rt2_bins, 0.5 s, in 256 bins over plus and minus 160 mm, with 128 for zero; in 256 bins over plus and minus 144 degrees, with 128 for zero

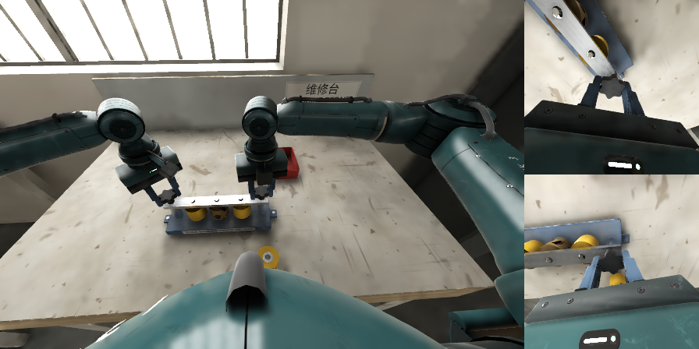R 404 -20 107, -1 0 -100, 13 -99 0, 37. L 405 220 110, 0 0 -100, -65 76 0, 37. Base. Head -3 45. Camera 111 -4 465, 71 -4 -70, -6 -100 0

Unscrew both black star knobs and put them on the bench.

0 128 128 130 128 127 166 192 129 128 130 128 128 167 254 128 128 128 128 128
